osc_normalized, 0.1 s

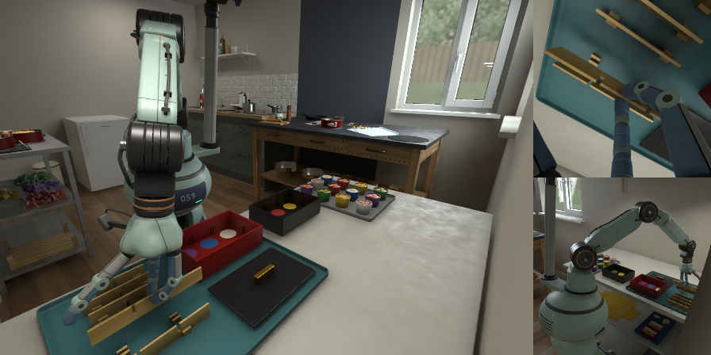R 502 -346 861, 1 -17 -98, -2 98 -17, 70, tips 0 -111 126, 8 4 145, -8 4 145. Base. Camera 882 -470 1194, -64 69 -33, 73 68 0

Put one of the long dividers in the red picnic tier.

[-0.055, 0.122, 0.059, 0.000, 0.000, 0.000, 0.23, 0.000, 0.000, 0.000, 0.000, 0.000, 0.000, 0.000, 0.000, 0.000, 0.000, 0.000, 0.000]
